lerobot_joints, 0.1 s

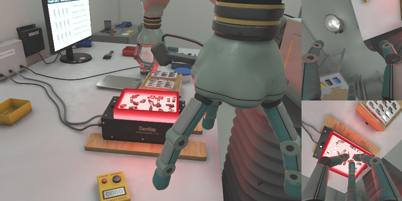R joints 125 29 -121 95 -94 96 28, 514 -186 241, 2 -10 -99, -100 3 -3, 13, tips 0 -17 146, 12 7 145, -12 7 145. L joints 136 65 -110 105 -117 135 -101, 399 390 326, 0 0 -100, 0 -100 0, 142, tips 0 82 147, 71 -41 147, -71 -41 147. Torso joints 310. Base. Camera 477 626 517, 4 -89 -45, -100 -5 2
{"right_j1.pos": 124.5, "right_j2.pos": 28.8, "right_j3.pos": -121.3, "right_j4.pos": 95.2, "right_j5.pos": -94.5, "right_j6.pos": 96.0, "right_j7.pos": 28.0, "right_grip.pos": 9, "right_thumb_x.pos": 0.0, "right_thumb_y.pos": -16.9, "right_thumb_z.pos": 145.8, "right_index_x.pos": 11.6, "right_index_y.pos": 6.8, "right_index_z.pos": 145.1, "right_middle_x.pos": -11.6, "right_middle_y.pos": 6.9, "right_middle_z.pos": 145.2, "left_j1.pos": 135.6, "left_j2.pos": 65.1, "left_j3.pos": -110.1, "left_j4.pos": 104.7, "left_j5.pos": -116.7, "left_j6.pos": 134.7, "left_j7.pos": -100.5, "left_grip.pos": 100, "left_thumb_x.pos": 0.0, "left_thumb_y.pos": 82.0, "left_thumb_z.pos": 146.6, "left_index_x.pos": 71.1, "left_index_y.pos": -41.1, "left_index_z.pos": 146.5, "left_middle_x.pos": -71.1, "left_middle_y.pos": -41.0, "left_middle_z.pos": 146.5, "t1.pos": 310.4, "forward.pos": 0.0, "left.pos": 0.0, "turn_left.pos": 0.0}

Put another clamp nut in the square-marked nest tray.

{"right_j1.pos": 123.1, "right_j2.pos": 28.6, "right_j3.pos": -119.9, "right_j4.pos": 95.6, "right_j5.pos": -93.5, "right_j6.pos": 94.8, "right_j7.pos": 26.6, "right_grip.pos": 12, "right_thumb_x.pos": 0.0, "right_thumb_y.pos": -16.9, "right_thumb_z.pos": 146.8, "right_index_x.pos": 14.6, "right_index_y.pos": 8.8, "right_index_z.pos": 147.1, "right_middle_x.pos": -14.6, "right_middle_y.pos": 8.9, "right_middle_z.pos": 147.1, "left_j1.pos": 135.6, "left_j2.pos": 65.1, "left_j3.pos": -110.1, "left_j4.pos": 104.7, "left_j5.pos": -116.7, "left_j6.pos": 134.7, "left_j7.pos": -100.5, "left_grip.pos": 100, "left_thumb_x.pos": 0.0, "left_thumb_y.pos": 82.0, "left_thumb_z.pos": 146.6, "left_index_x.pos": 71.1, "left_index_y.pos": -41.1, "left_index_z.pos": 146.5, "left_middle_x.pos": -71.1, "left_middle_y.pos": -41.0, "left_middle_z.pos": 146.5, "t1.pos": 310.4, "forward.pos": 0.1, "left.pos": 0.0, "turn_left.pos": 0.0}
